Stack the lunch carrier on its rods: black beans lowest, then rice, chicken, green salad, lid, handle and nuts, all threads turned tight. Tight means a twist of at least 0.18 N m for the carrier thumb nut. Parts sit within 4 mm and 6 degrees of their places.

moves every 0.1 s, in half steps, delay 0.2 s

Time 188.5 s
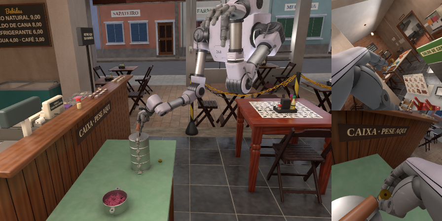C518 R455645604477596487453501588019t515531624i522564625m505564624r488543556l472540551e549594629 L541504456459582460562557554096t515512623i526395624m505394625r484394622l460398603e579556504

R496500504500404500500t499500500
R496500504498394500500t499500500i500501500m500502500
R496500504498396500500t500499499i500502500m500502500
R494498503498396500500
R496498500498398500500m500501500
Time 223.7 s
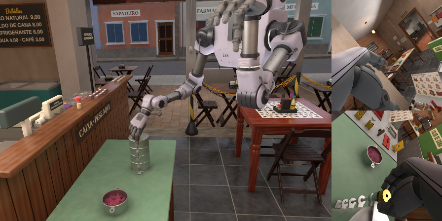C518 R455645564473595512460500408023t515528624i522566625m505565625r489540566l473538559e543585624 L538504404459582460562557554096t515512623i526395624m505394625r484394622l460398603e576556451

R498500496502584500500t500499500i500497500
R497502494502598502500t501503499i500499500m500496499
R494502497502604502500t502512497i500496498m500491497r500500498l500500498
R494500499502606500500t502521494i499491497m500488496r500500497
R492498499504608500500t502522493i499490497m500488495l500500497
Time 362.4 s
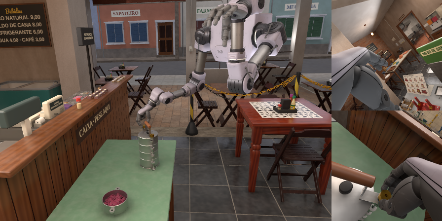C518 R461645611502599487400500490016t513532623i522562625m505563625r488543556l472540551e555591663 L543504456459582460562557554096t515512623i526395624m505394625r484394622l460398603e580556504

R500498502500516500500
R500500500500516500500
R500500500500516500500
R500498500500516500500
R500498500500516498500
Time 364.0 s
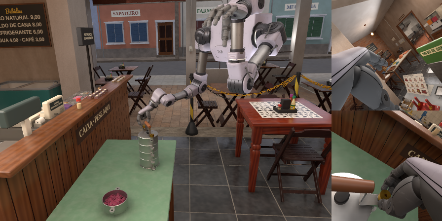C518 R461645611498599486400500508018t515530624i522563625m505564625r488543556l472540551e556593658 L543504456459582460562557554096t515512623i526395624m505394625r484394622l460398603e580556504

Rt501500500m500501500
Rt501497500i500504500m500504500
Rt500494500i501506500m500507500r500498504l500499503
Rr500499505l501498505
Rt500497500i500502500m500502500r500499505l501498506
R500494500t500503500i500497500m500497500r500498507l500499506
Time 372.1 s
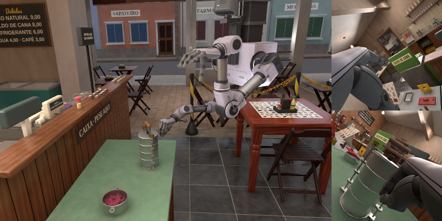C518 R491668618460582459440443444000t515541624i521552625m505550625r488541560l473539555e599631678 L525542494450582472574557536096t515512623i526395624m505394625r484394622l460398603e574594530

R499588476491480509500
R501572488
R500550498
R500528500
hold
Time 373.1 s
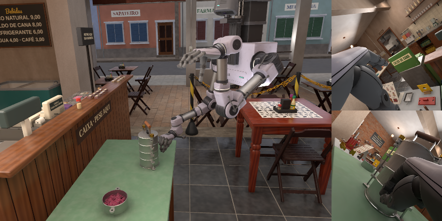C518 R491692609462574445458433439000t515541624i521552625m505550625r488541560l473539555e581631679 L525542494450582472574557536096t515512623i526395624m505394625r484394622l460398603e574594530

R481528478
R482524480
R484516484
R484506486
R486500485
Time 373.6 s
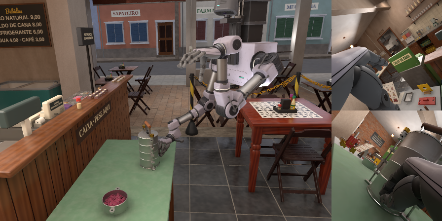C518 R486697604462574445458433439000t515541624i521552625m505550625r488541560l473539555e573630673 L525542494450582472574557536096t515512623i526395624m505394625r484394622l460398603e574594530

R486500485
R480498482
R475498479
R475498477
R475498475
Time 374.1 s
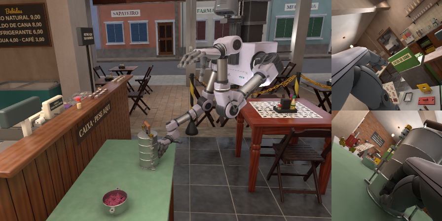C518 R483698601462574445458433439000t515540624i521551625m505545623r488541560l473539555e568629669 L526542494450582472574557536096t515512623i526395624m505394625r484394622l460398603e574594530

R475498477
R475498477m500505502
R475498477
R475498477i500497499
R475498477
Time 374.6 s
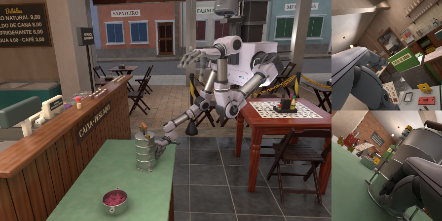C518 R479698597462574445458433439000t515540624i521551625m505545622r488541560l473539555e562627665 L526542494451582472574557536096t515512623i526395624m505394625r484394622l460398603e574594530

R475498477
R475498477t501504498
R477496478
R482496484
hold
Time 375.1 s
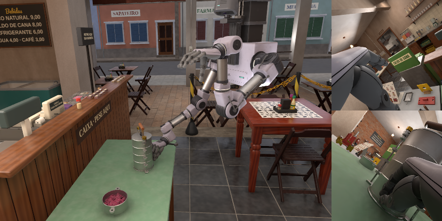C518 R476698594462574445458433439000t515539624i521550625m505545622r488541560l473539555e557625661 L526542494450582472574557536096t515512623i526395624m505394625r484394622l460398603e574594530

Rm500506502
R493496493m500505502
hold
hold
hold
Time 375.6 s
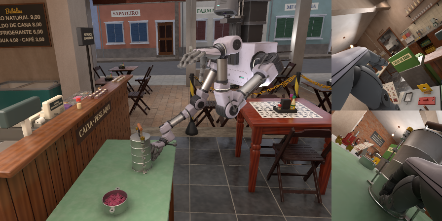C518 R474698592462574445458433439000t515540623i521550625m505547623r488541560l473539555e555624660 L526542494450582472574557536096t515512623i526395624m505394625r484394622l460398603e574594530

R498496500
R508490517t501500500i500502501m500507503r500500501
R522482536t500487501i501515502m500519503r500500503l500499502
R536468550504502498500t500474501i502525501m500528502r500499505l500499504
R538454554506506495500t500473501i502524500m500521500l500499504
R534438550507508493500t500482500i501515499m500517499
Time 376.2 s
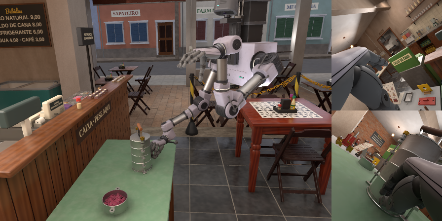C518 R479694599463575446457434438021t516529624i522563627m505565626r489541563l473538557e567629667 L525542494450582472574557536096t515512623i526395624m505394625r484394622l460398603e574594530

R531426545511512493500i501509498r500500501
R529416541513516490500i501505499
R529412543513516490500
R525424539511514491500
R517444528509510493500t500501500
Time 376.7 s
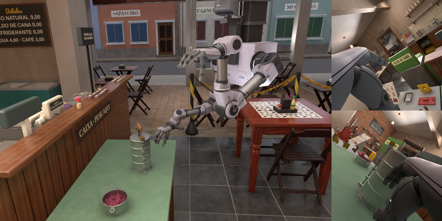C518 R487676611464583457447444437056t515511624i524581625m505582625r489540566l473537559e588632674 L525542494450582472574557536096t515512623i526395624m505394625r484394622l460398603e574594530

R510468515506506495500
R505486506502504498500
hold
hold
hold
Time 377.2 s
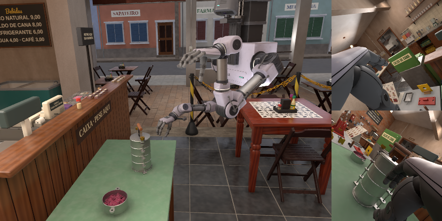C518 R491665617465586464439450438055t516511624i524581625m505582625r489540566l473537559e598632675 L525542494450582472574557536096t515512623i526395624m505394625r484394622l460398603e574594530

hold
hold
hold
hold
R500500498
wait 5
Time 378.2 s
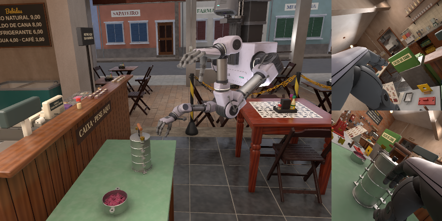C518 R491665617465586464440450438055t516511624i524581625m505582625r489540566l473537559e598632675 L525542494450582472574557536096t515512623i526395624m505394625r484394622l460398603e574594530

hold
hold
hold
hold
hold
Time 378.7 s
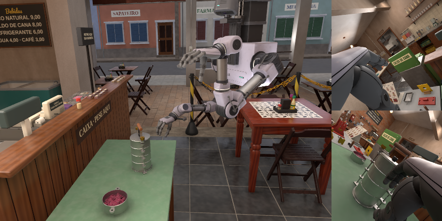C518 R491665617465586464440450438055t516511624i524581625m505582625r489540566l473537559e598632675 L525542494450582472574557536096t515512623i526395624m505394625r484394622l460398603e574594530

done
